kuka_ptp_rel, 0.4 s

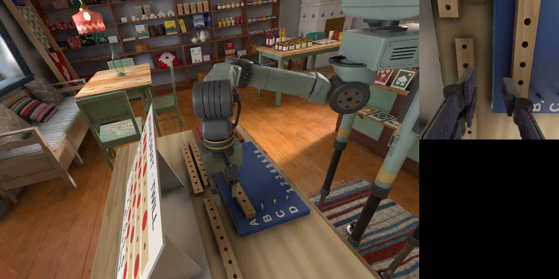R joints 12 104 -82 96 -75 97 -23, 630 315 91, -1 0 -100, -94 -33 1, 31. Torso joints 619. Base. Camera 604 661 472, 11 -83 -54, -99 -6 -11

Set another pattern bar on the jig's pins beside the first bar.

PTP_REL {A1 -13.01, A2 -0.96, A3 -4.18, A4 -13.14, A5 -2.28, A6 -1.07, A7 -0.65}
